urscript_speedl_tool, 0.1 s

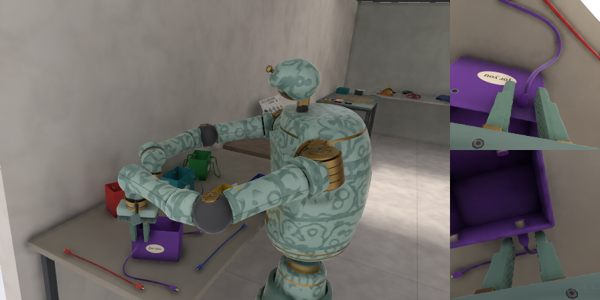R -218 590 1028, 0 99 -16, -100 1 4, 26. L -223 590 901, 1 99 15, -100 1 4, 26. Base. Camera 688, 2 31 95, 100 -6 0

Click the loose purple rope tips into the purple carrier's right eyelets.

speedl(in_tool([0.009, 0.005, -0.034, 0.00, 0.00, 0.00]), a=5) # right
rq_move(196) # right
speedl(in_tool([-0.005, -0.005, -0.035, 0.00, 0.00, 0.00]), a=5) # left
rq_move(196) # left
set_base([0.000, 0.000, 0.00])
